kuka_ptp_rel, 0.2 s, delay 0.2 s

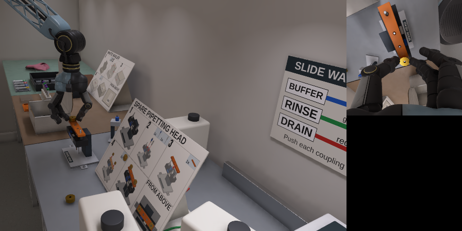R joints -42 44 -53 106 43 54 161, 695 37 152, -1 0 -100, -98 22 1, 22, tips 0 -23 176, 30 46 178, 0 22 178, -30 46 178. Torso joints 477. Camera 636 -1048 592, 38 85 -37, 92 -37 8

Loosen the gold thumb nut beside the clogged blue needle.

GRIP(5.3)
